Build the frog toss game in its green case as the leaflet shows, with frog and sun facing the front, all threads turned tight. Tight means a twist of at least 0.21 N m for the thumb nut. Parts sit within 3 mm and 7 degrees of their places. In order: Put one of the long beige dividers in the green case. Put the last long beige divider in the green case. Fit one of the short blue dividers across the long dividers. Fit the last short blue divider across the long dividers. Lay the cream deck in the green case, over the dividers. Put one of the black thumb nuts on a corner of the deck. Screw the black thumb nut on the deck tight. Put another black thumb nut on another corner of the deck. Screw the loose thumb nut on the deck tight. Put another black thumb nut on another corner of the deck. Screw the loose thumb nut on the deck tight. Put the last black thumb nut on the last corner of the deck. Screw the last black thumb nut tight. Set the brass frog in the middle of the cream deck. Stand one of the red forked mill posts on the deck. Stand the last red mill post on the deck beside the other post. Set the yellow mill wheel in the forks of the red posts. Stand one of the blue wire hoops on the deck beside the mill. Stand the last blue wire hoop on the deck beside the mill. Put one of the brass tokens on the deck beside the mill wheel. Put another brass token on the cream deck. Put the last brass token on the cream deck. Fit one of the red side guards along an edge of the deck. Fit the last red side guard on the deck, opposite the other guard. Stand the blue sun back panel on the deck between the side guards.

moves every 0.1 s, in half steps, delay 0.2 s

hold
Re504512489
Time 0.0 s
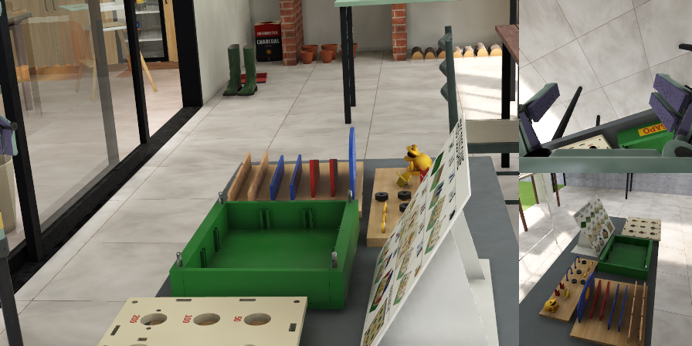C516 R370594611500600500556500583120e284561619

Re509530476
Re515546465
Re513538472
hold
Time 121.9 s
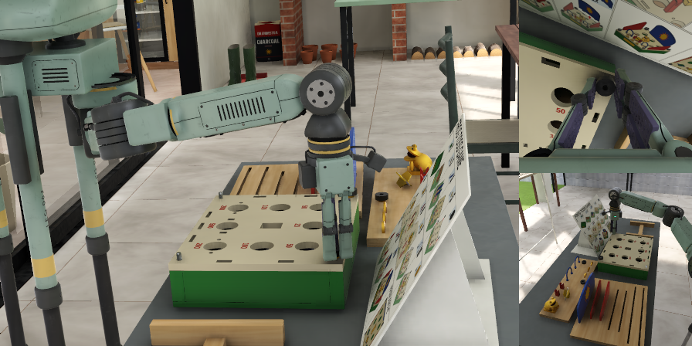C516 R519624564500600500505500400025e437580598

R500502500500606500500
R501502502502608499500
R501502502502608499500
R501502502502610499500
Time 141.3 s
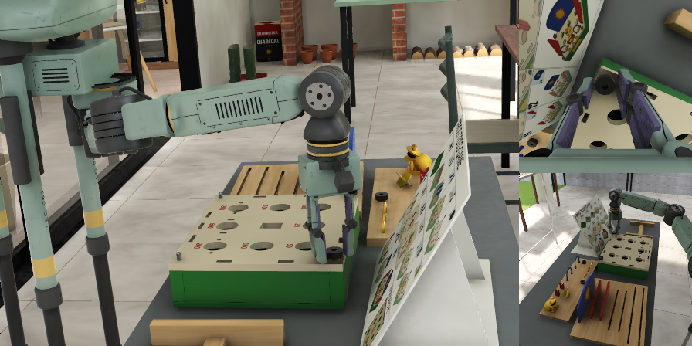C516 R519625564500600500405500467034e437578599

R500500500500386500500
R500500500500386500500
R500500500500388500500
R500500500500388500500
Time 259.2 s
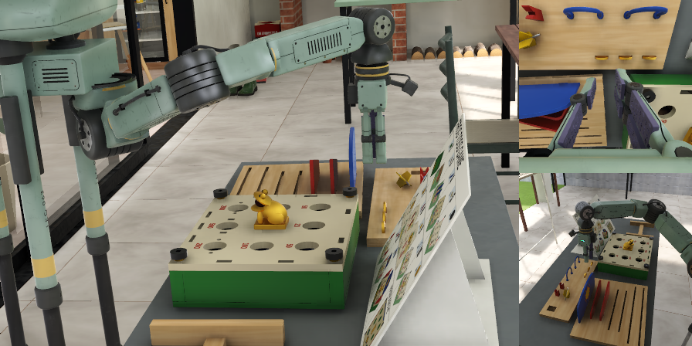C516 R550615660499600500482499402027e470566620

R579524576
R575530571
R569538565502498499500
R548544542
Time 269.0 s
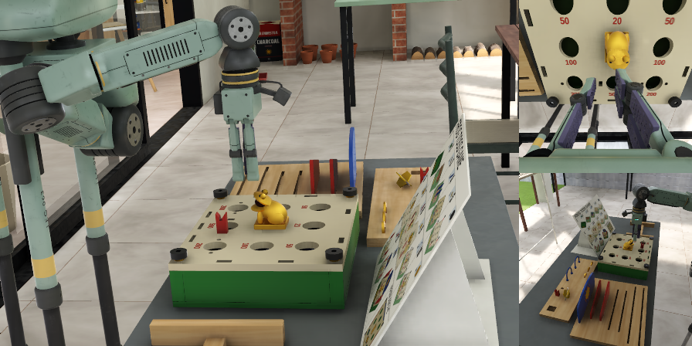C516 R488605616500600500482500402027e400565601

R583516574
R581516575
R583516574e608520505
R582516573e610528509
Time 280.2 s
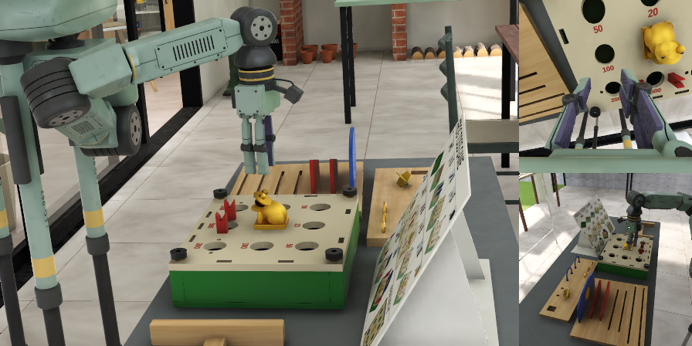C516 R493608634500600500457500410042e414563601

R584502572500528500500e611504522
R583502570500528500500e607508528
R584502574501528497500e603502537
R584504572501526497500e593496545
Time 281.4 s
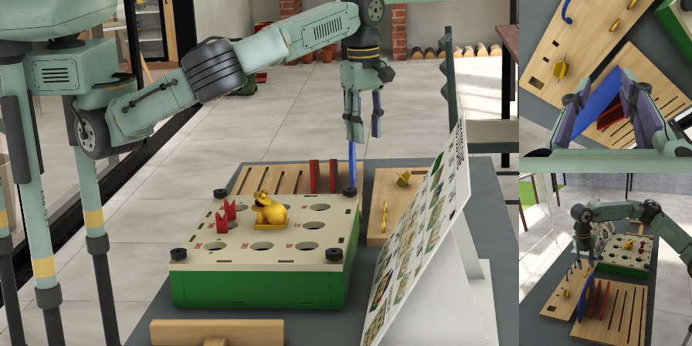C516 R548610681499600500413499450042e477564629

R566548553499534498500
R545564536501536497500
R529574520501534497500
R513568505501526497500
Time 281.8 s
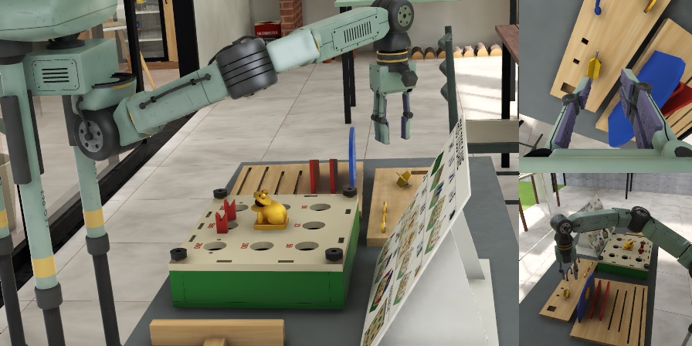C516 R564616695499600500405499470042e490567645

R504556500499514498500
R499530498499506498500
hold
hold
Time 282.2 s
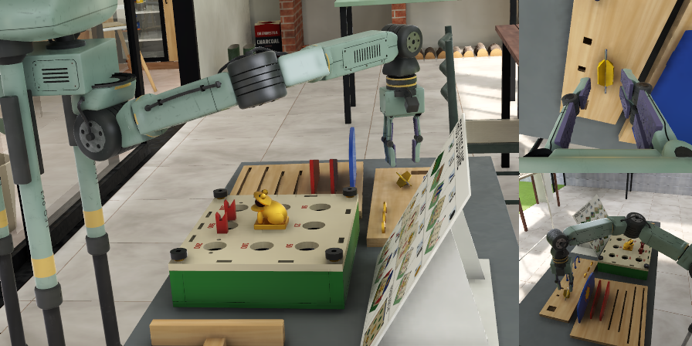C516 R567630698500600500401500488042e493573647

R500500500
hold
R500508500
R502520499
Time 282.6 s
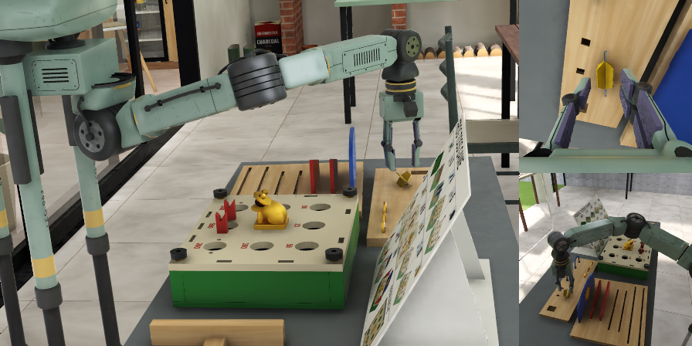C516 R567631698500600500401500489042e493573646

R501530497
R501534497
R499532498
R500524500
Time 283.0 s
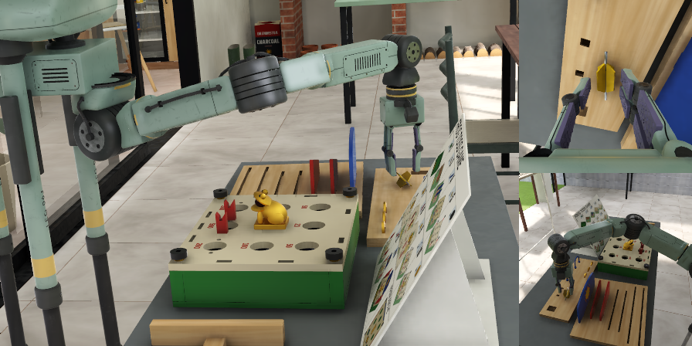C516 R568635698500600500401500489042e493575646

R500516500
hold
hold
R500500500500500500480
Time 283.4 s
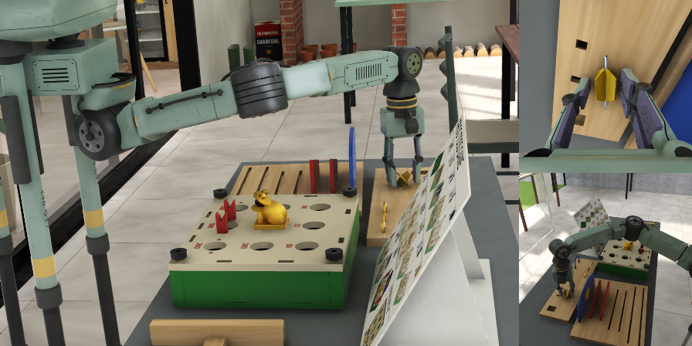C516 R568640698500600500401500489042e494578645

hold
hold
hold
hold
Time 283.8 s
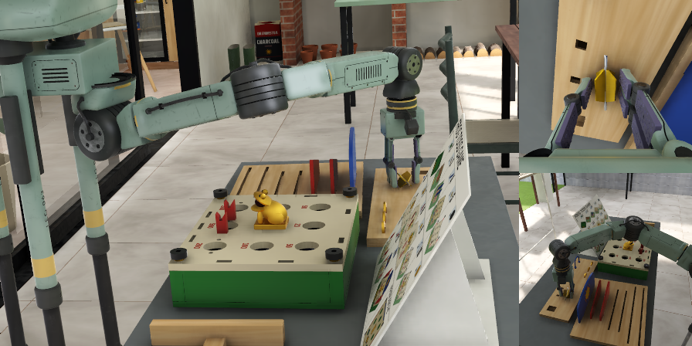C516 R567641698500600500401500489035e494578645

hold
hold
hold
R500480500
R500462500
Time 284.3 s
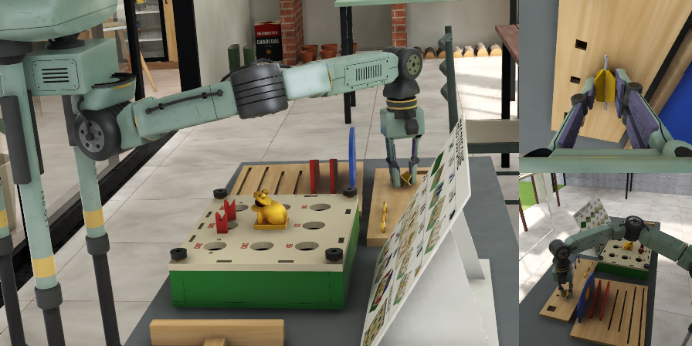C516 R567641698500600500401500489025e494578645

R500450500
R500454500
R500472500
R500490500
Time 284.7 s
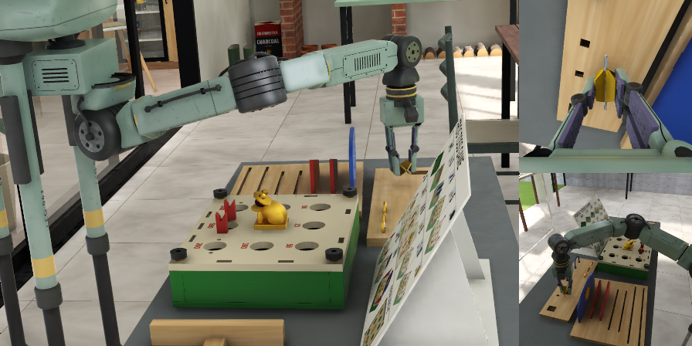C516 R567634698500600500401500489025e493575646

hold
hold
R500478500500502500500
R497454497
R482430484500506500500
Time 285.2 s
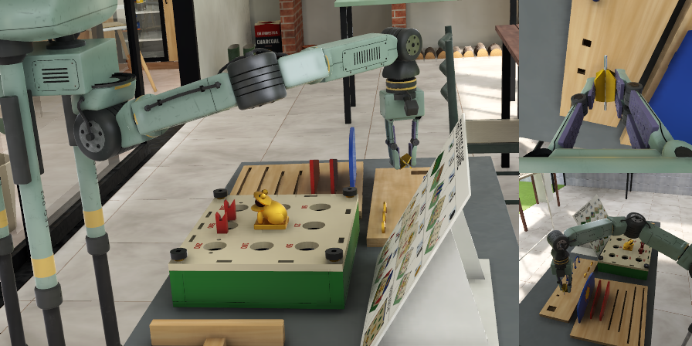C516 R568630698500600500401500489025e493573647

R464424466500508500500
R445436448500508500500
R431452437501508502500
R424470429501506502500e438494418
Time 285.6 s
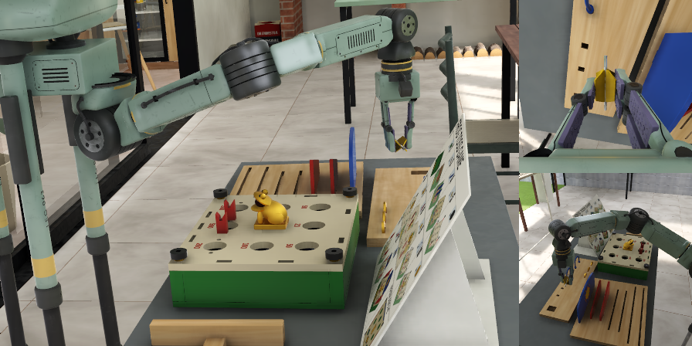C516 R564618694500600500400500493025e489566644

R422480426501504502500e439512416
R422486426499504503500e434510423
R423490428499506503500
R422492426501506502500
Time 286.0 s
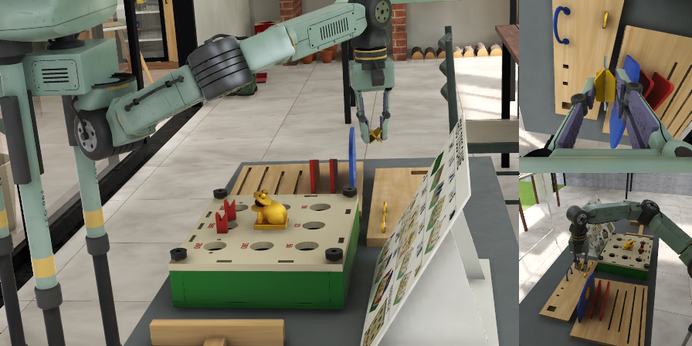C516 R549610680501600500400501497025e476563628

R418490423501506502500
R418490423501506502500
R423492428499506503500
R422492426499506503500
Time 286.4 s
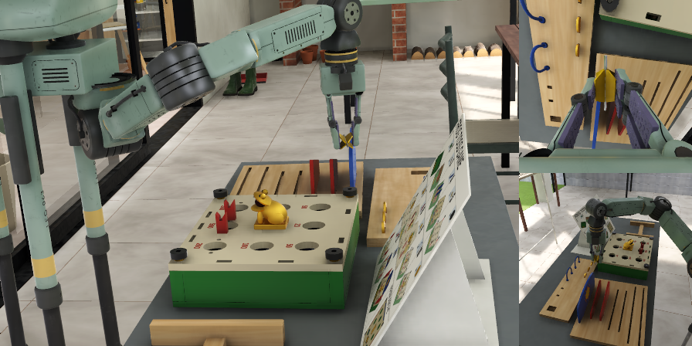C516 R532608664501600500400501501025e459563614

R422492426e407512461
R419492425500506500500e406520464
R419492425501506502500e402512473
R419490425501506502500e396498484
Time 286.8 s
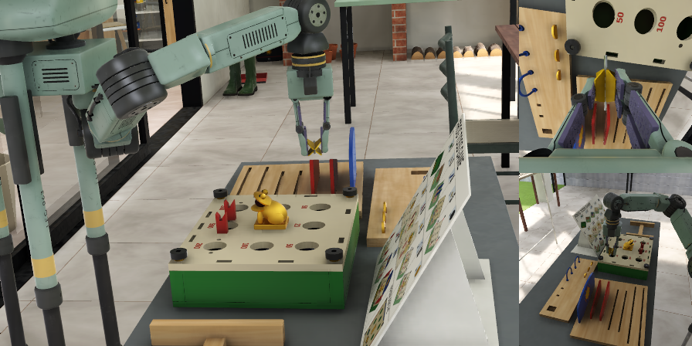C516 R516606649500600500400500505025e439563604

R422490426499506503500
R423492428498506501500
R423496428501504502500
R422502426501504502500
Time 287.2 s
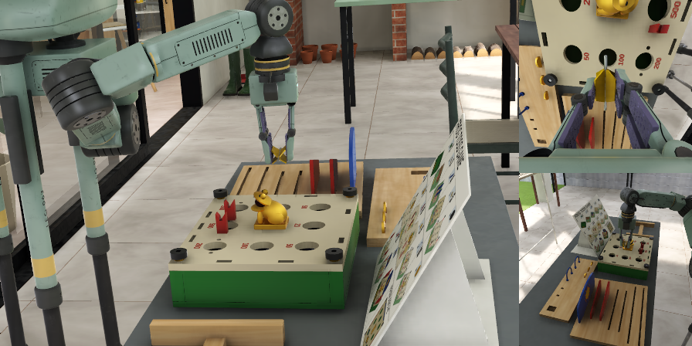C516 R499604633500600500401501510025e417565600

R423512428499506503500e408520507
R435536440498508501500e415516512
R450556453498508501500e426498521
R470560472501506502500e452498515
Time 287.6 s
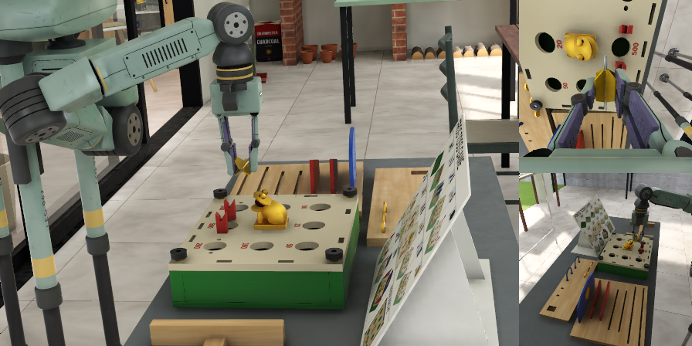C516 R482604618500600500401500514025e398570600

R489548490500504500500
R502528499
hold
R501500502
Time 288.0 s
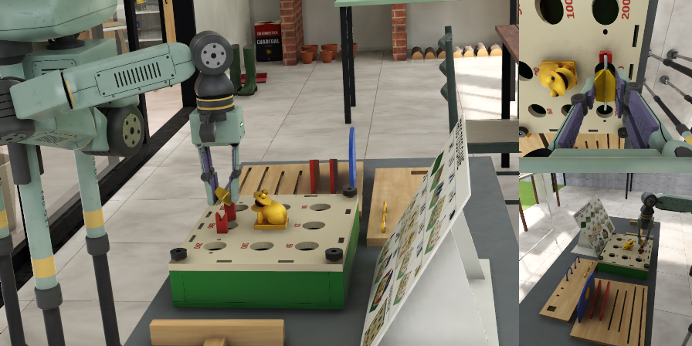C516 R475615611500600500402500518025e387571603

R500500500
R500502500
R500506500
R500514500
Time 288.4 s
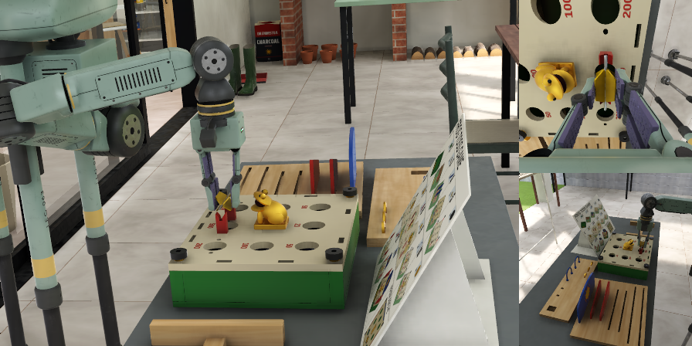C516 R475617611500600500402500518025e387571602

R500516500
R500516500
R500516500
R500516500
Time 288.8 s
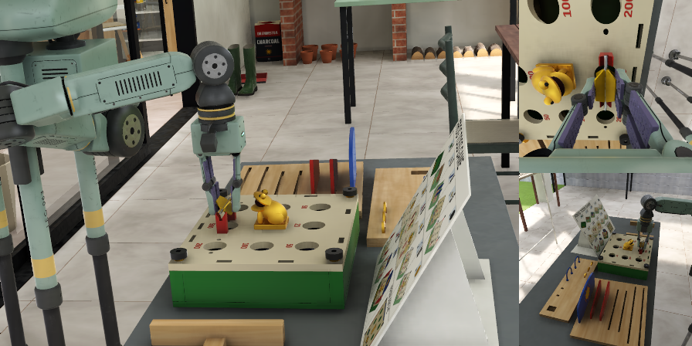C516 R475619611500600500402500518025e386572602

hold
hold
R500502500
hold
